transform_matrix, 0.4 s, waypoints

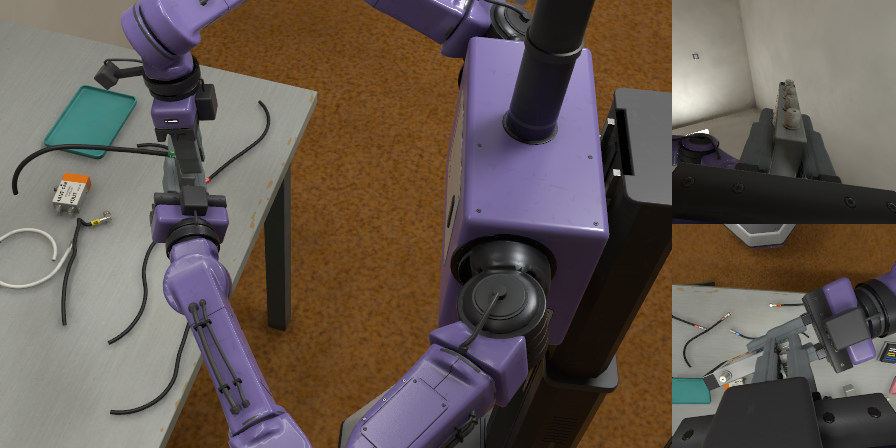R 482 29 1154, -10 6 -99, -9 99 7, 12. L 506 4 1109, 31 -95 -1, 92 30 26, 24. Camera 231 833 2049, 4 -63 -78, -99 -11 4
right matrix: -0.991 -0.087 -0.103 0.482 -0.094 0.994 0.062 0.029 0.097 0.072 -0.993 1.154; gripper: 0.012
left matrix: 0.245 0.918 0.313 0.506 0.086 0.301 -0.950 0.004 -0.966 0.260 -0.006 1.109; gripper: 0.024

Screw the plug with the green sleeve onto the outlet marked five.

right matrix: -0.703 0.711 0.001 0.483 0.667 0.659 0.348 0.030 0.247 0.245 -0.937 1.154; gripper: 0.000
left matrix: 0.244 0.918 0.312 0.505 0.083 0.301 -0.950 0.003 -0.966 0.258 -0.003 1.109; gripper: 0.000
